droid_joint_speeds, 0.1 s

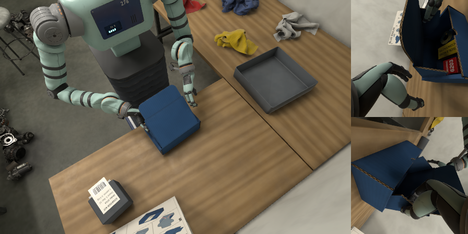R joints -1 30 -33 120 9 -23 -51, 427 -111 954, 96 -5 -27, 7 99 7, 0, tips 12 28 104, 18 37 104, 4 43 102. L joints 10 11 -24 128 26 -92 14, 427 114 982, 42 21 -88, -75 62 -21, 54, tips 12 -6 104, 18 -73 106, 4 -73 105. Torso joints 339. Base. Camera 791 -159 1710, -41 19 -89, 53 84 -6

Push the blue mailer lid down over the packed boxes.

[0.00, 0.00, 0.00, -0.01, -0.01, 0.01, 0.00, 1.00, 0.000, 0.000, 0.000, 0.000, 0.000, 0.000, 0.000, 0.000, 0.000, 0.46, -0.04, 0.10, -0.32, 0.52, -0.63, 0.96, 0.24, 0.000, 0.020, 0.000, 0.000, -0.019, 0.000, 0.000, -0.019, 0.000, 0.003, 0.000, 0.000, 0.00]
